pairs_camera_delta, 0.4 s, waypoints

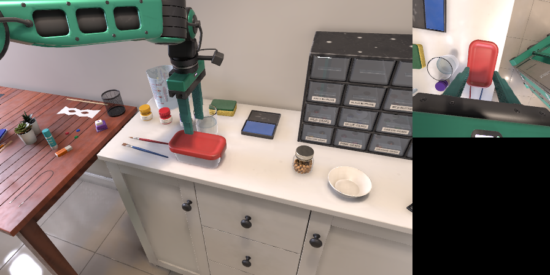R -35 -44 813, 9 77 63, -37 61 -70, 64. Camera 613, -9 -77 -63

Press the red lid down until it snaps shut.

position x=-4 y=-31 z=-25 rotation rx=+0.0 ry=-0.1 rz=+0.0 grip=+44
